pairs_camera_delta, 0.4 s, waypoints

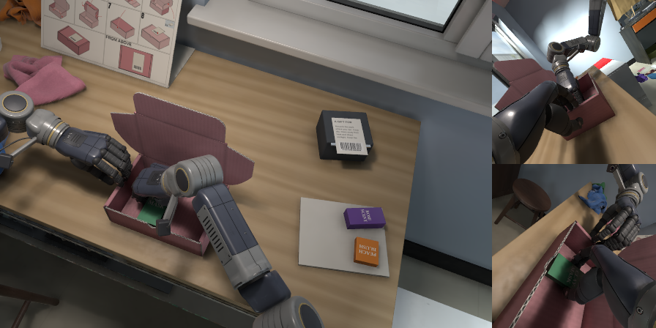R -201 87 880, -3 44 90, -94 -33 13, 45, tips 15 16 124, 24 76 126, 7 77 125, -10 42 56, -22 41 51. L -288 36 843, 44 65 62, -83 4 55, 23, tips 15 -28 124, 21 -66 125, 4 -66 125, -12 -67 121, -27 -68 109. Base. Camera 807, 8 -57 -82

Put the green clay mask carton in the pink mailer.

R: position x=+1 y=-2 z=-1 grip=+3 thumb thumb_x=+0 thumb_y=-2 thumb_z=+0 index index_x=+0 index_y=+2 index_z=+0 middle middle_x=+0 middle_y=+2 middle_z=+0 ring ring_x=+0 ring_y=-1 ring_z=+0 little little_x=+1 little_y=+0 little_z=+1 | L: position x=-1 y=+3 z=+5 rotation rx=+0.0 ry=-0.6 rz=+0.5 grip=-3 thumb thumb_x=+0 thumb_y=-1 thumb_z=+0 index index_x=+1 index_y=+3 index_z=+0 middle middle_x=+0 middle_y=+2 middle_z=+0 ring ring_x=+0 ring_y=+0 ring_z=+0 little little_x=+0 little_y=+0 little_z=+0 | base forward=+0 left=+0 turn_left=+0.0
